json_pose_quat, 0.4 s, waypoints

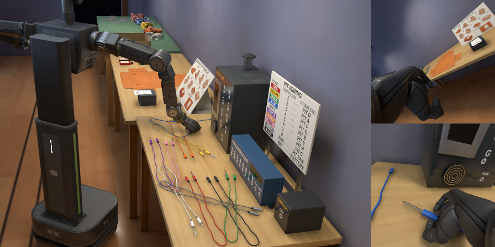R 257 -656 -2, 50 3 -86, 6 -100 0, 13, tips 15 21 90, 14 58 91, 5 36 62, -8 34 56, -18 33 50. L 300 403 247, 32 -14 -94, -85 40 -35, 13, tips 14 -21 91, 14 -58 91, 5 -37 62, -9 -34 56, -18 -33 50. Base. Camera -1698 -1345 994, 85 32 -42, 38 -92 5
{"right": {"position": [0.257, -0.656, -0.002], "rotation": [0.007, -0.965, -0.027, -0.260], "gripper": 0.013, "thumb": [0.015, 0.021, 0.090], "index": [0.014, 0.058, 0.091], "middle": [0.005, 0.036, 0.062], "ring": [-0.008, 0.034, 0.056], "little": [-0.018, 0.033, 0.050]}, "left": {"position": [0.300, 0.403, 0.247], "rotation": [0.096, -0.528, 0.831, -0.147], "gripper": 0.013, "thumb": [0.014, -0.021, 0.091], "index": [0.014, -0.058, 0.091], "middle": [0.005, -0.037, 0.062], "ring": [-0.009, -0.034, 0.056], "little": [-0.018, -0.033, 0.050]}, "base": [0.000, 0.000, 0.000]}

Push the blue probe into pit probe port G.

{"right": {"rotation": [0.008, -0.965, -0.027, -0.259], "gripper": 0.007, "thumb": [0.015, 0.026, 0.090], "index": [0.015, 0.052, 0.091], "middle": [0.006, 0.036, 0.063], "ring": [-0.008, 0.033, 0.056]}, "left": {"gripper": 0.014, "index": [0.014, -0.057, 0.091], "ring": [-0.009, -0.034, 0.055], "little": [-0.018, -0.033, 0.049]}}
